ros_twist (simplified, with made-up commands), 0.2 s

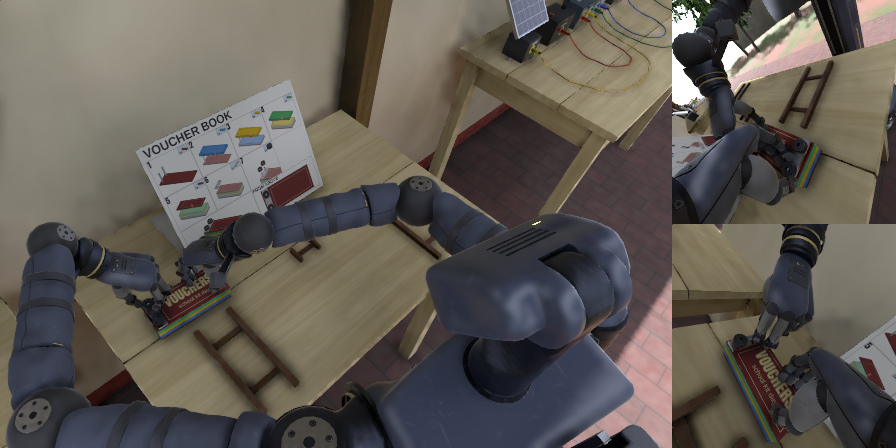R 522 234 55, -4 8 -100, 73 68 3, 35, tips 14 23 123, 21 70 125, 4 74 124, -12 75 122, -27 77 109. L 520 342 62, 2 -5 -100, 36 93 -4, 19, tips 15 -28 124, 25 -62 125, 7 -63 125, -10 -42 56, -22 -41 51. Base. Camera -34 313 928, 52 -37 -77, -47 -88 10

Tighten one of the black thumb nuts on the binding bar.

right_twist: {linear: {x: 0.000, y: 0.000, z: 0.000}, angular: {x: 0.00, y: 0.00, z: 0.00}}
right_gripper: {position: 0.019}
right_thumb: {thumb_x: 0.000, thumb_y: -0.013, thumb_z: 0.004}
right_index: {index_x: 0.000, index_y: 0.007, index_z: 0.000}
right_middle: {middle_x: 0.000, middle_y: 0.007, middle_z: 0.000}
right_ring: {ring_x: 0.000, ring_y: 0.000, ring_z: 0.000}
right_little: {little_x: 0.000, little_y: 0.000, little_z: 0.000}
left_twist: {linear: {x: 0.003, y: 0.002, z: 0.001}, angular: {x: 0.01, y: 0.00, z: 0.86}}
left_gripper: {position: 0.028}
left_thumb: {thumb_x: 0.003, thumb_y: 0.023, thumb_z: 0.001}
left_index: {index_x: 0.002, index_y: -0.021, index_z: 0.000}
left_middle: {middle_x: 0.001, middle_y: -0.024, middle_z: 0.000}
left_ring: {ring_x: 0.000, ring_y: 0.001, ring_z: 0.016}
left_little: {little_x: 0.000, little_y: 0.006, little_z: 0.012}
cmd_vel: {linear: {x: 0.000, y: 0.000}, angular: {z: 0.00}}
